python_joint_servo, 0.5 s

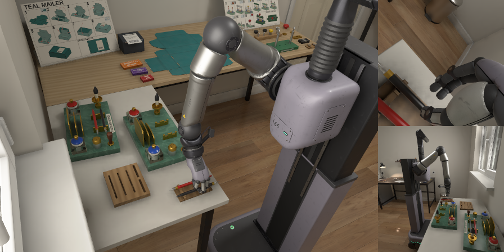R joints 133 -9 2 126 -93 32 12, 342 -60 52, 0 -15 -99, -1 99 -15, 20, tips 13 23 104, 20 56 105, 5 56 105, -8 34 56. Torso joints 749. Base. Camera 686 493 854, -35 -67 -65, -90 42 6
arm.servo_j([2.315, -0.149, 0.038, 2.200, -1.624, 0.561, 0.212])
arm.gripper.move(0.020)
arm.move_thumb(0.013, 0.023, 0.104)
arm.move_index(0.020, 0.056, 0.105)
arm.move_middle(0.005, 0.056, 0.105)
arm.move_ring(-0.008, 0.034, 0.056)
torso.move(0.749)
base.move(0.000, 0.000, 0.000)

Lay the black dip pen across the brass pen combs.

arm.servo_j([2.202, -0.135, 0.031, 2.134, -1.576, 0.545, 0.128])
arm.gripper.move(0.004)
arm.move_thumb(0.013, 0.029, 0.105)
arm.move_index(0.020, 0.046, 0.105)
arm.move_middle(0.005, 0.046, 0.105)
